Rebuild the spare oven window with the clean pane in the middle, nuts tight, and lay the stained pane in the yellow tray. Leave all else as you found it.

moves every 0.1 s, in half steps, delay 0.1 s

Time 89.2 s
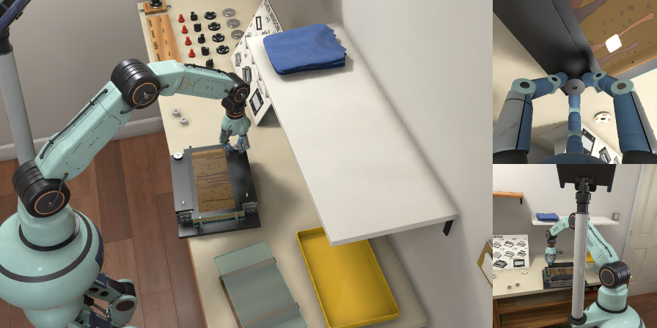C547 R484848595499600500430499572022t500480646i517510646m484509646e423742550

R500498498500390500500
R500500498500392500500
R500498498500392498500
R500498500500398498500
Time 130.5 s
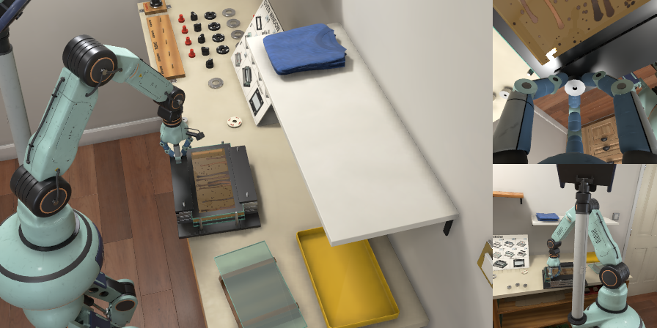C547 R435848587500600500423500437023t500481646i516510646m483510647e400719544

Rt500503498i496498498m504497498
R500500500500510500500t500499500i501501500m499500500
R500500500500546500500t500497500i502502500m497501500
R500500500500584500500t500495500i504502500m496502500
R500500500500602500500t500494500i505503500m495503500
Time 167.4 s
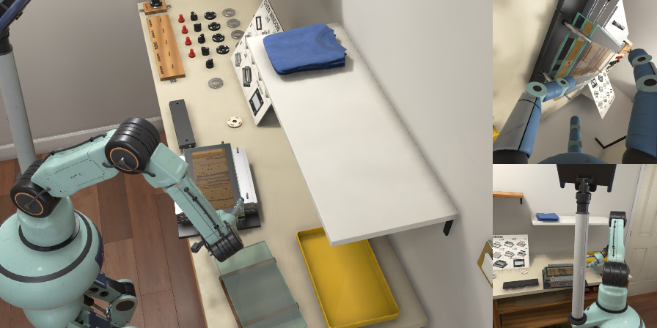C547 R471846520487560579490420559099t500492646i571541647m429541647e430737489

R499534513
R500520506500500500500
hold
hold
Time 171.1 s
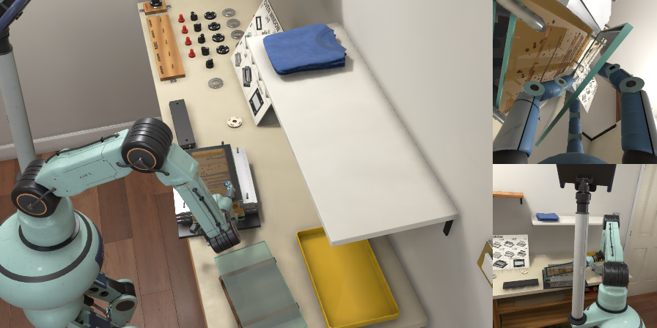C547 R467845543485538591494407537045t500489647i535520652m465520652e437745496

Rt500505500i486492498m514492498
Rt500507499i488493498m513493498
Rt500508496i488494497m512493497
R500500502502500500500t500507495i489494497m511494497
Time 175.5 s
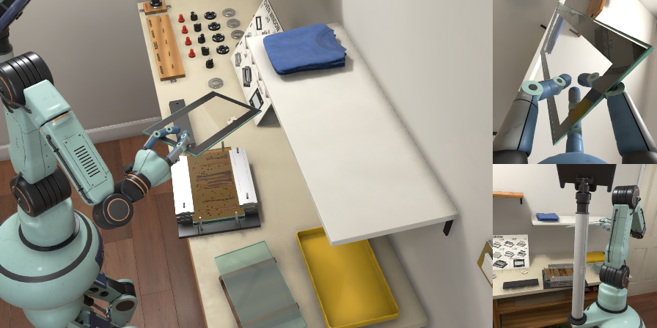C547 R454745505556491582495400492011t500486647i512506648m488506648e374701505

R542444461505530497500
R569462462504530499500
R588476464502530500500
R596484464502530500500
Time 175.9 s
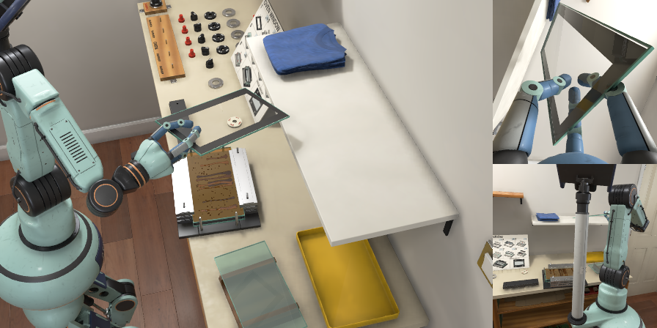C547 R463735497571490570493401492011t500486647i512506648m488506648e368700511

R598486463502530500500
R599488465500530502500
R599488465500530502500
R600486465500532502500
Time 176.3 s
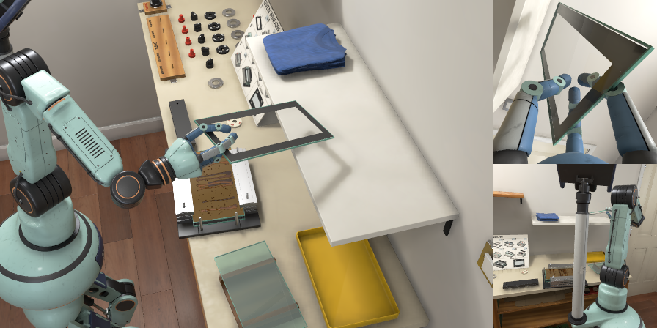C547 R487732488586492551494400495012t500486647i512506648m488506648e372701507

R599488467500530502500
R599488467500530500500
R595488468498530500500
R586490472500526502500
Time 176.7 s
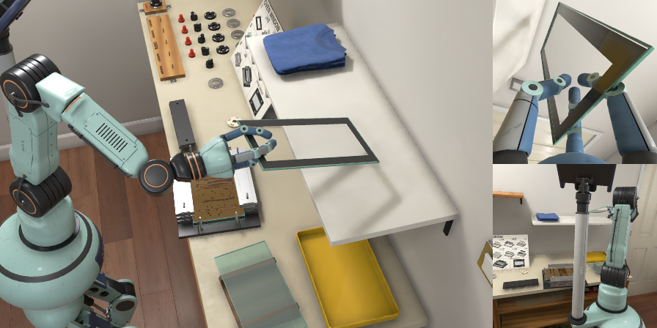C547 R509729480595495531496400497011t500486647i512506648m488506648e379702504

R571492478500522500500
R550494486500516498500
R531496492500510498500
R514498499
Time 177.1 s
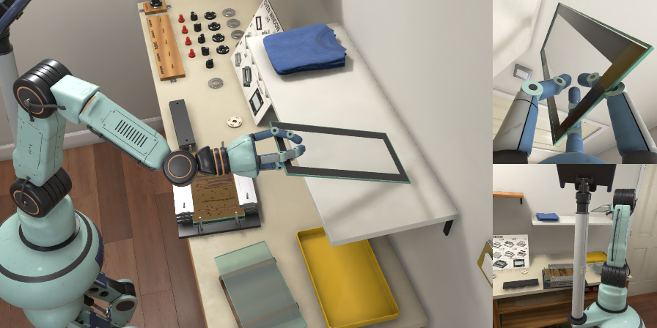C547 R523728475598497518498400498011t500486647i512506648m488506648e386704501

R504498501
hold
hold
R508514500
R515532501499500494500
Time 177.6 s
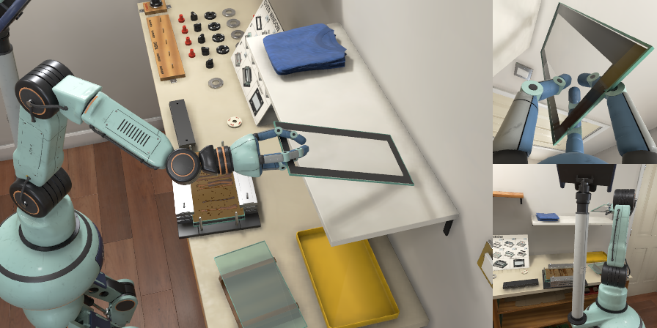C547 R524728474599498517498400498011t500486647i512506648m488506648e387705501

R519542501
R517542502
R511538501
R506534500
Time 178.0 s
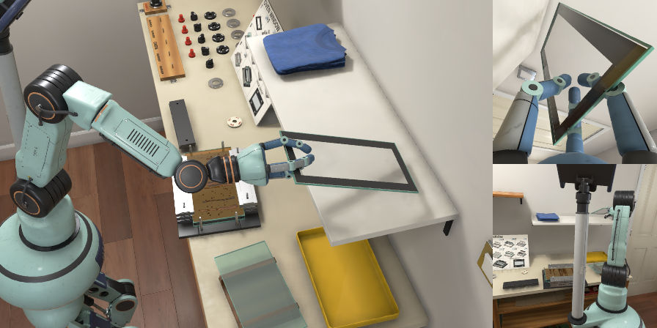C547 R527736475599497517497400499011t500486647i512506648m488506648e392707499

R504528501500500500500
R502526500500500502500
R498522500500498506500
R498518500499498511500
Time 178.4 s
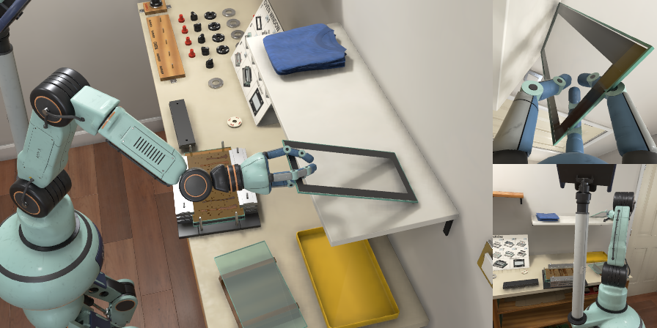C547 R529744475599499517499400499011t500486647i512506648m488506648e395708498

R498514500497500513500
R498512500497500513500
R500506500498500509500t500501501i494499497m506499497
Ri491497496m509497496
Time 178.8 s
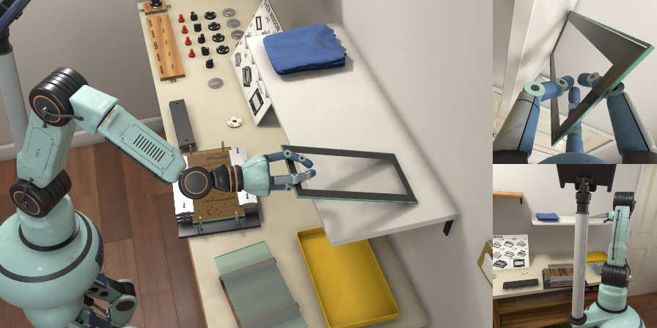C547 R528748475598509517508400501008t500491646i512506648m488506648e394708498

R500500500500500502500t500500502i489496494m511496494
Rt500503500i491495495m509495495
R500500500t500507497i497498498m502498498
R500502500499500502500t500509495i501500500m499500500
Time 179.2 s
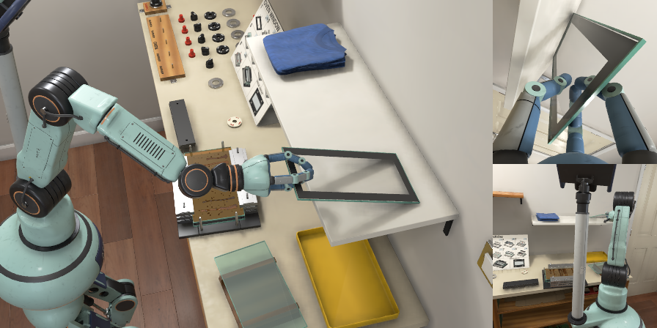C547 R528748475598511517511401501003t500486649i506504645m494504645e394708498

R500506500498500509500i502501501m498501501
R498510500498500517500t500508495
R498512500497500521500t500508495i503499501m498499501
R498512500495500522500t500509495i503498502
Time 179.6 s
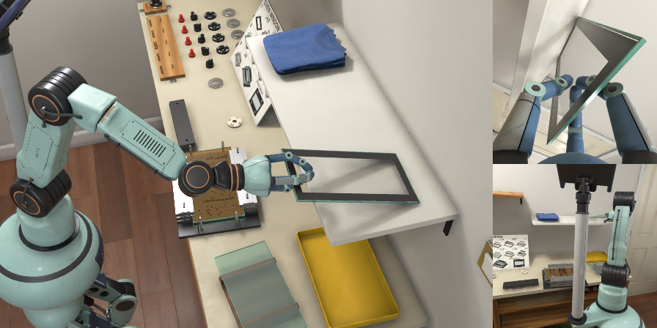C547 R528749475597515517515401502004t500489648i507506646m492506646e394707499

R498510499497500519500t500509495i503497501m498497501
R498508499498500515500t500509495i502496501m498496501
Rt500510495i501496499m498495500
R500500500499500502500i500495499
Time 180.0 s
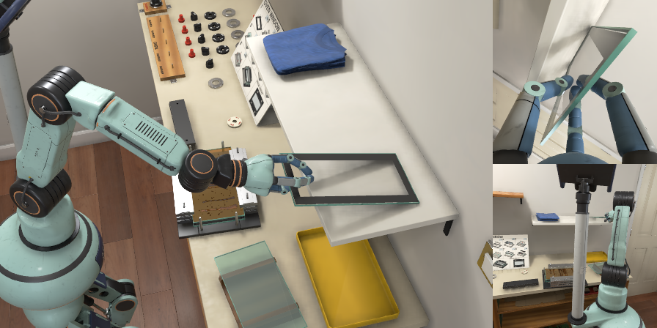C547 R528753475593531517531405505005t500489647i509505647m492505647e393707499

hold
hold
Rt500504500i503502500m497502500
Rt500505500
Ri506503502m495503502
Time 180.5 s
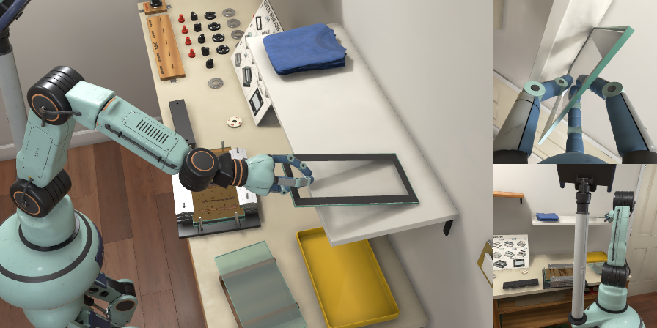C547 R528753475593532517532405506005t500488647i509505647m491505647e394707499

Rt500508497i507504503m493504503
Rt500510495i508503503m492503503
Rt500509495i508504503m492503503
Ri508504502m492503502
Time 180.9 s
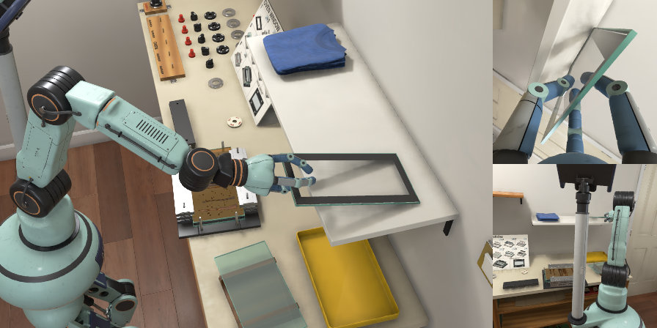C547 R528753475593533517532405506014t500492648i516509650m484509649e394707499

Rt500505496i508503502m492503502
Rt500503497i508503502m492503502
Rt500500498i508504501m492503501
Rt500498500i507505501m492504501
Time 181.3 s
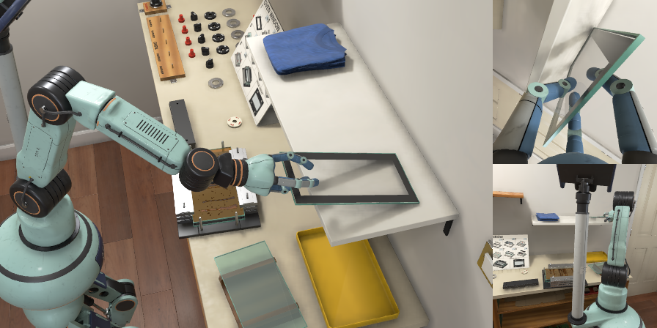C547 R528753475593533517532405506026t500494645i526514652m475513652e394707499

Rt500498501i507505501m493505501
Rt500500502i517510501m483511501
R498504500499500504500t500503501i517510500m483511500
R498508500499500511500t500508499i518510499m483510499
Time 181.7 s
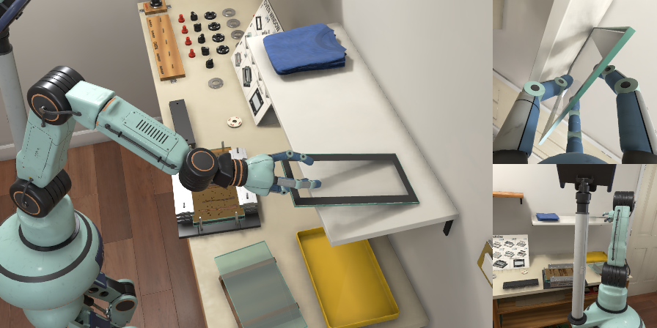C547 R528753475593532517532405506047t500488648i536520654m465520654e393707499

R498512500497500513500t500513496i517510497m483510497
R498514500498500515500t500515493i517510496m483510496
R498514500498500515500t500513492i517510495m484509496
R498512499499500513500t500505494i512507496m488507497
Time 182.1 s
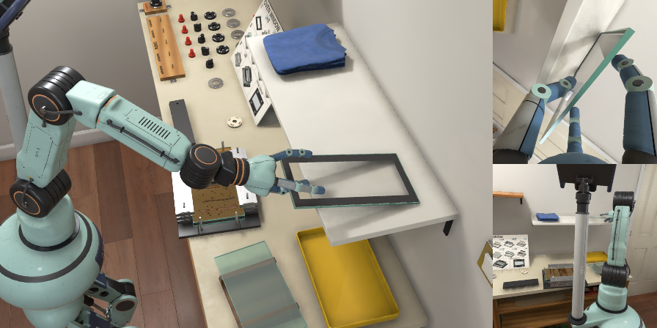C547 R527756475590541516541409507075t500496647i558533652m443532651e394708499

R498512499499500511500t500497496
R498512499498500509500t500491499m496502499
R498510500498500507500t500486503
R496510501498500507500t500487505
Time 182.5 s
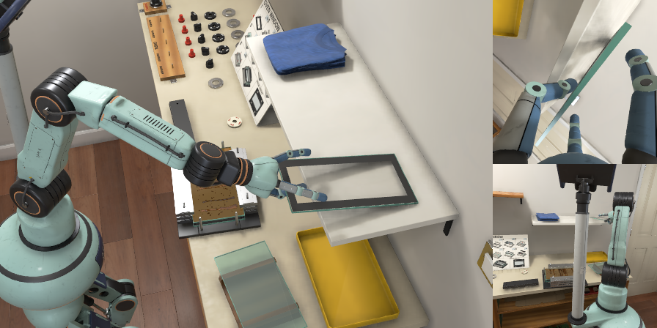C547 R527759474586549515548413508095t500493643i570540648m431539648e395708499

R496510501500500508500t500500503
R498510500500500506500t500512499
R500512500500500506500t500512500
R500512500500500506500t500512499
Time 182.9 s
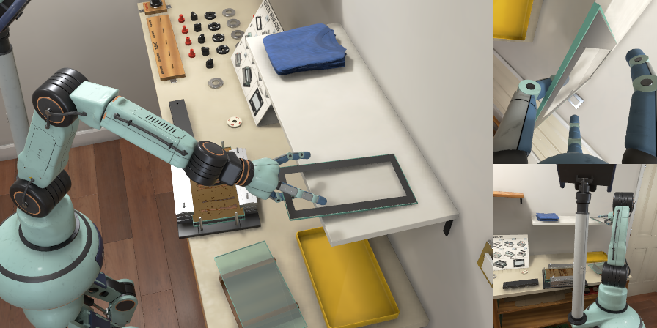C547 R526761474583553515552415509102t500485648i570540648m430540648e396709498

R500510500499500504500t500514497
R500510500499500504500t500515494
R500510500499500504500t500511492
R500510500499500504500t500499496
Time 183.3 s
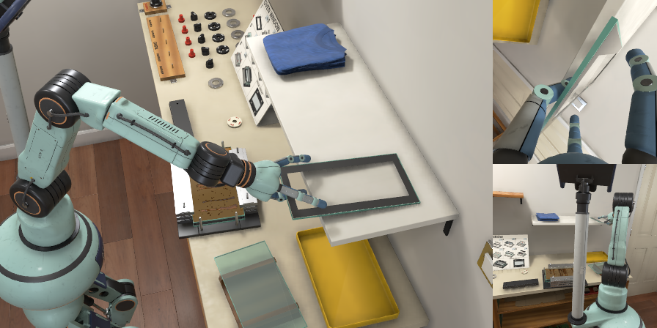C547 R526764474581556515555417510092t500499647i570540648m430540648e397709498

R498510500t500493498
R498508499499500502500t500493498
R496508499499502502500t500489501
R494510500499502504500t500489504
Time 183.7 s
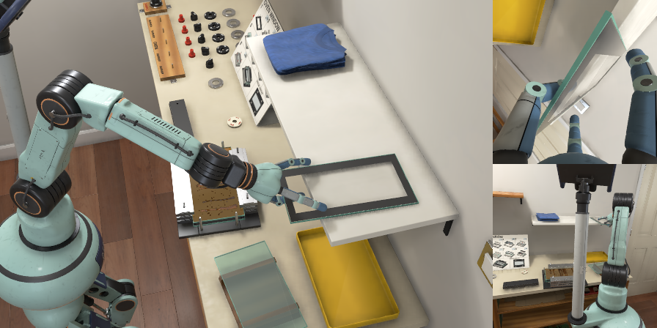C547 R526767474580558514557419510096t500493644i570540648m430540648e398709498

R487510499t500495505m500500499
R481510497t500503502i501501499m500501499
R466508494t500507500m499501499
R452506491t500506499
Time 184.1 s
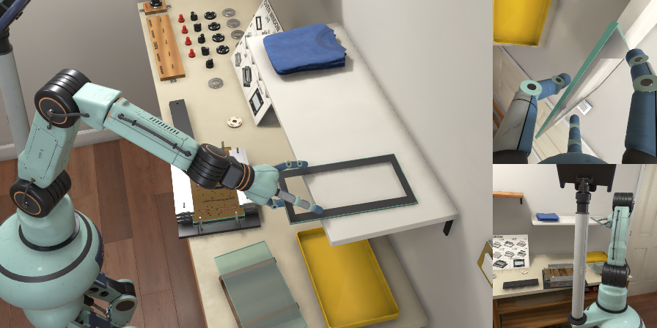C547 R524768474579560513559420510101t500485648i570540648m430539648e397709498

R444502489m499501499
R439500488
R449500492
R462500495
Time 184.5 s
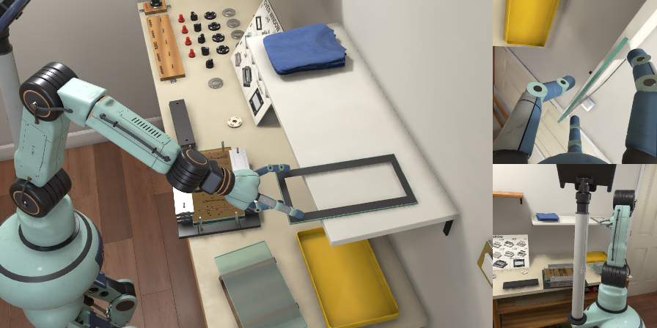C547 R512769472579560513559420510098t500492647i571541647m429541647e388705501

R481502497
hold
R500500498
hold
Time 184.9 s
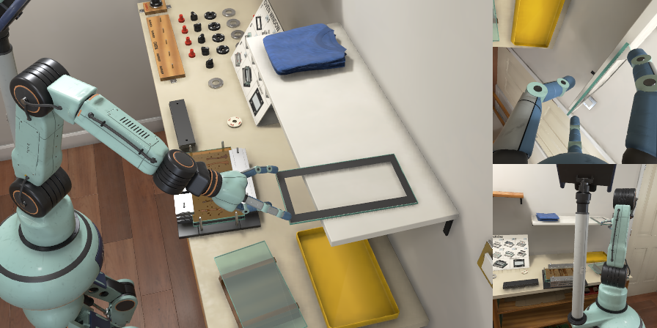C547 R507770471579560513559420510099t500492647i571541647m429541647e385704502

hold
hold
R483520525498472509500t500478502i476487499m524486500
R463544550494444518500t500453500i479488500m522488500
R452558563489428521500m517490499
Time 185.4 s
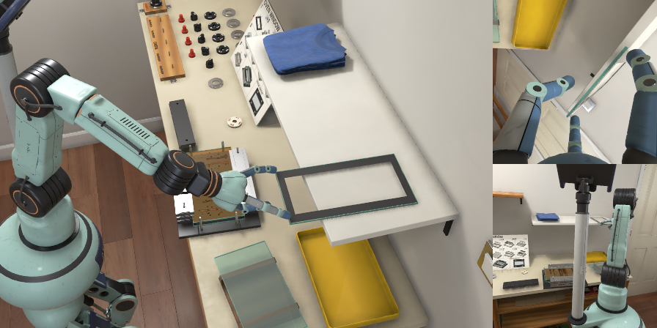C547 R505771473576562519560421515093t500487648i565537648m434538648e385704501

R447572575488418526500t500473498m513488500
R446570579483412525500m504496500
R442568582480412519500t500497499m500499500
R440570583477412516500
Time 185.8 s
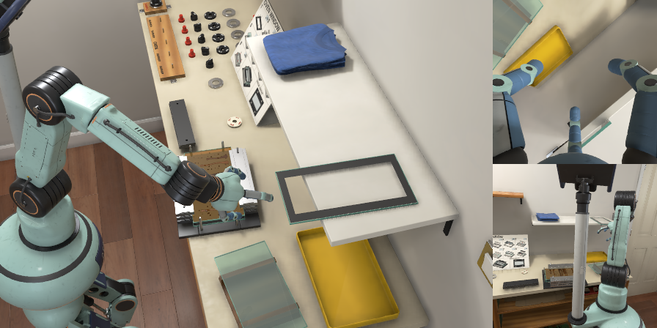C547 R493785489545576548551434556096t500444647i550529647m452528646e393707498

R443570584474412513500m499501500
R443568584473412509500m499501500
R441568587472412505500
R441566585473414499500
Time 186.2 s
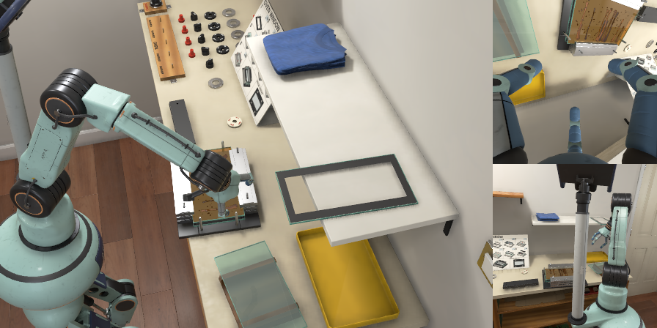C547 R479800508505587548506452587098t500443646i550529647m451528646e400710501

R439568587474412494500
R441566585477416489500
R439566585478416485500
R437566586481416480500
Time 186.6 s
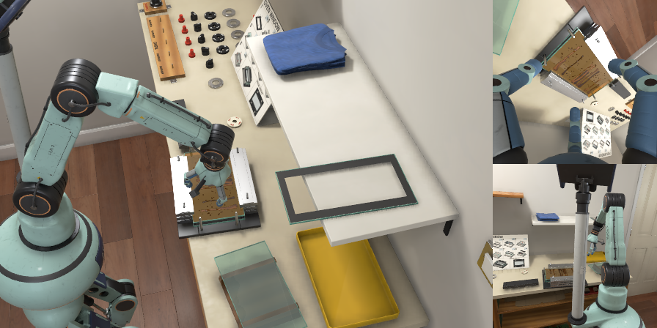C547 R465815526484595525447470580098t500443646i550529647m451529647e401710510

R437566586482414478500
R436566584488416476500
R438566581492418475500
R443562570496428476500
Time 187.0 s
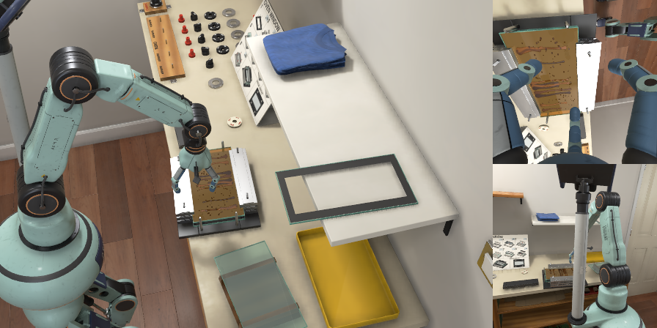C547 R453828541489599505409488540098t500443646i550529647m451529647e397709520

R454554557500442482500
R470542536501460487500
R483528521502478493500
R494512510
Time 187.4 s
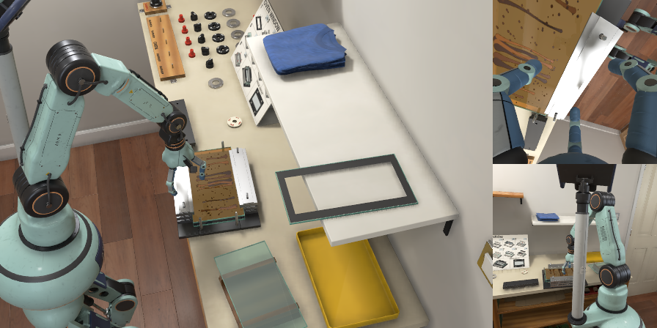C547 R442842556505600499401505488098t500443646i550529647m451529647e396710527

R499504502502498500500
hold
hold
R492512508
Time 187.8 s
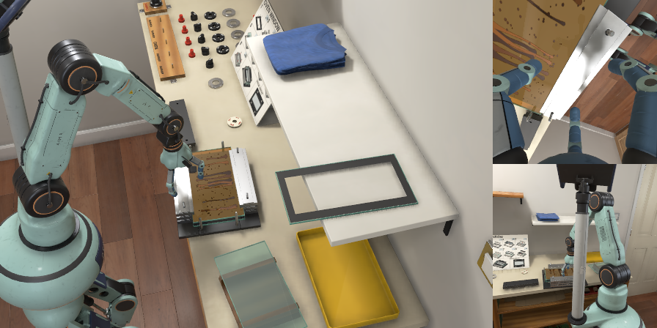C547 R441844557506600501402506484098t500443646i550529647m451529647e396710527

R482526519
R479534524
R482534519
R488534511
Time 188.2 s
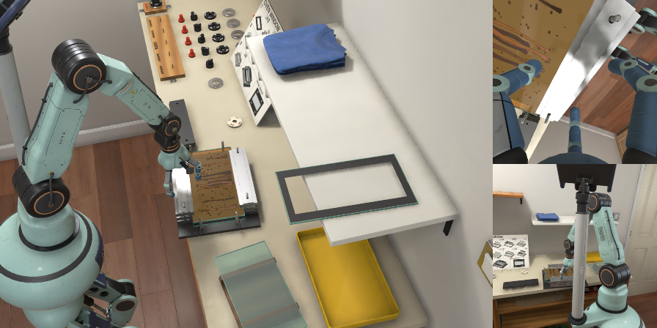C547 R438848560506600501401506484098t500443646i550529647m451529647e398712531

R493532506
R497526503
R500518500
hold
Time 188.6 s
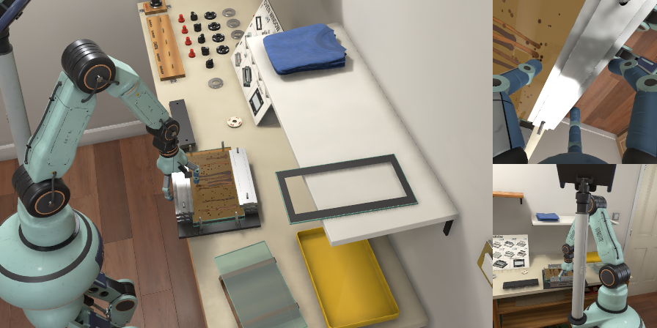C547 R436855562506600501401506484098t500443646i550529647m451529647e402716535

R500502500
hold
hold
Rt500512500i491495499m509495500
Rt500518501i486492500m513492500
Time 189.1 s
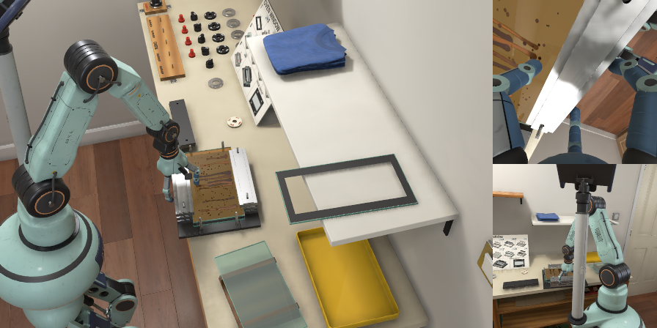C547 R436856562506600501401506484098t500443646i550529647m451529647e403716535

Rt500517502i487493501m512493501
Rt500515501i489494501m511493501
Rt500517499i489492500m510493500
Rt500521497i490491499m510491499
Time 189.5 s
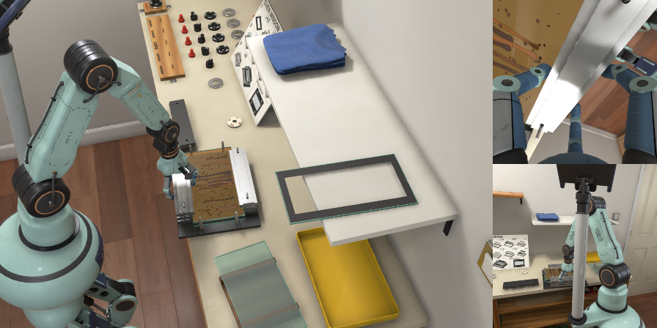C547 R436856562506600501401506484074t500456649i538524648m461524648e403716535

Rt500524495i493491499m507491499
Ri495491499m505490499
Ri496491500m504490500
Ri497490500
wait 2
R500500500
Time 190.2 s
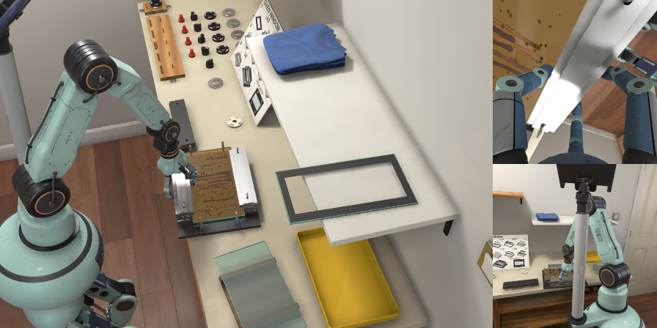C547 R437856562506600501401506484071t500459649i536525649m463525649e403716535

R500496500
R500490500
R500484500
R500478500
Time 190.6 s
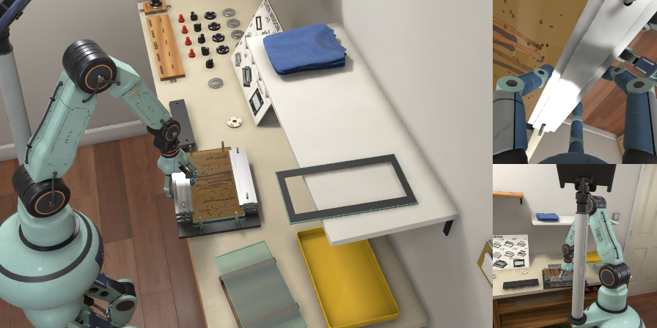C547 R437855562506600501401506484071t500460649i536526649m463526649e402716535

R498476500
R498476500
R500476498
R500474498
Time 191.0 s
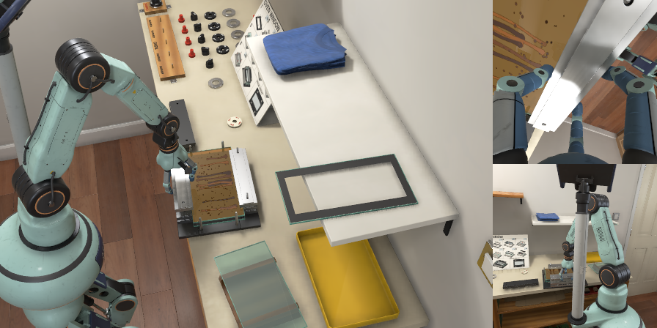C547 R437850562506600501401506484071t500460649i536526649m463526649e399713532

R498474500
R498476500
R500480500
R500488500
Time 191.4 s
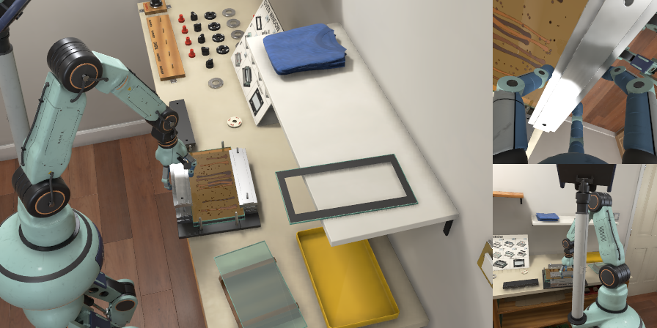C547 R437845562506600501401506484071t500460649i536526649m463527649e395711530

hold
hold
R499488521500522500500
R498480544500546500500
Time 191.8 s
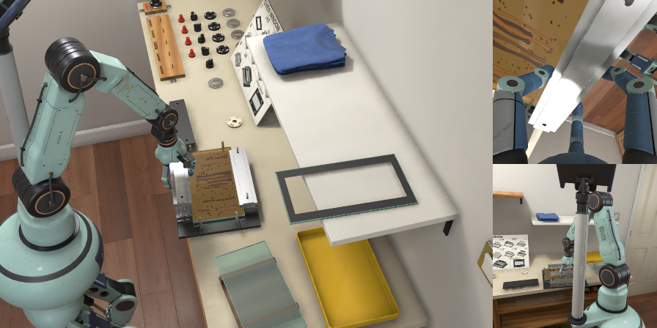C547 R437843563506600501401506486071t500460649i537526649m463527649e394710529

R498484566500568500500
R498490583500586500500
R498496591500596500500
R498498593502602501500
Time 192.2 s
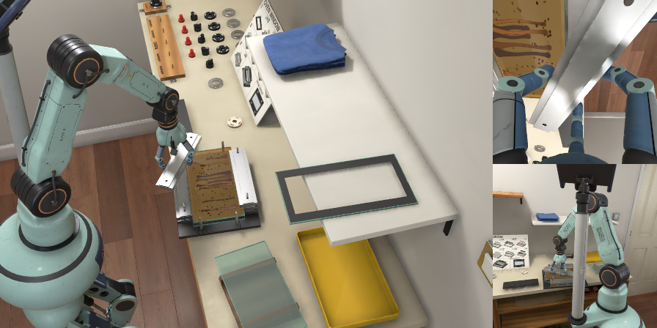C547 R437840578506600497409506540071t500460649i536527649m463527649e394712535

R499500595502604501500
R497500596502604500500
R497500596502604500500
R499500595502602500500
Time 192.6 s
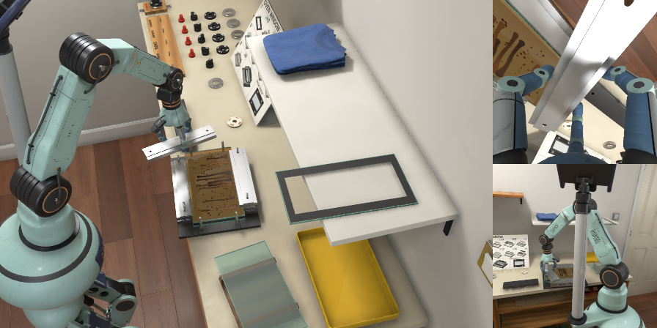C547 R436840599502600494464507593071t500460649i536527649m463527649e397719547

R499500595502604500500
R498500593502602501500
R496500594502602501500
R499500595502604500500
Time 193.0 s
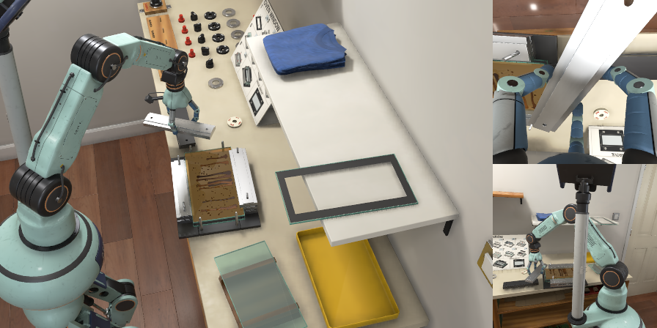C547 R435840619497600494540506592071t500460649i536527649m463527649e400728559

R498502593502600500500
R498508585502592500500
R498522566502574500500
R499538548502556500500
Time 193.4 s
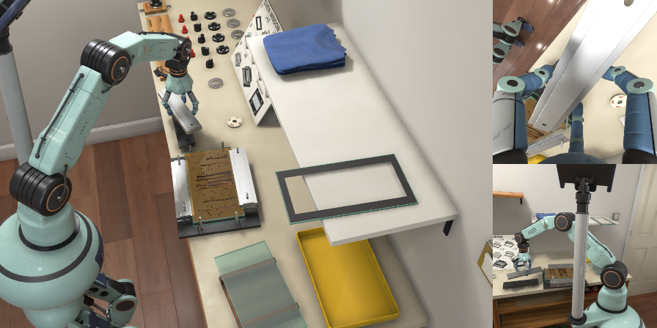C547 R435842639495600497590506543071t500460649i536527649m463527649e401740571

R500552527502532500500
R500560510502512500500
R500556502
R500544500
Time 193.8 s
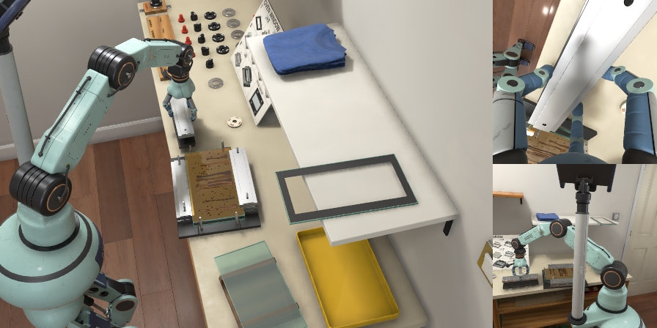C547 R435854644494600498597506523071t500460649i536527649m463527649e403749577

R500528500
R500516500500500500500
hold
hold
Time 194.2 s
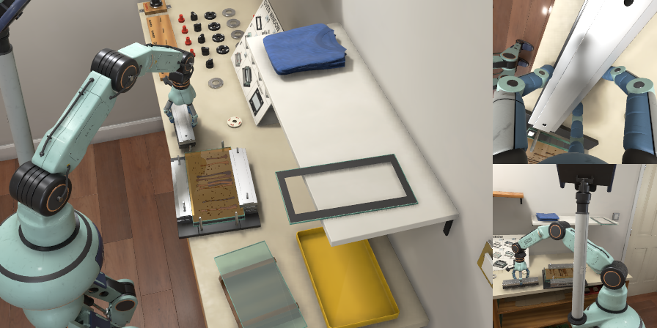C547 R435859644494600498597506523071t500460649i536527649m463527649e403753578

hold
R500500500t500511498i498495500m502495500
Rt500501500i500500501m500500501
Rt500498500i502501500m498501500
Rt500495499i504501499m496501499
Rt500487498i509502498m490502498
Rt500485498i513502498m486503498
